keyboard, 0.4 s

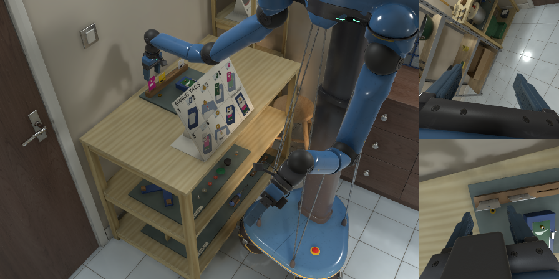R -333 1246 1771, -15 98 11, 59 0 81, 65. L 81 1074 772, -67 57 -47, 16 74 66, 94. Base. Camera 1380, -3 69 72, 100 4 0

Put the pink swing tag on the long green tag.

R> f3 s1 j1
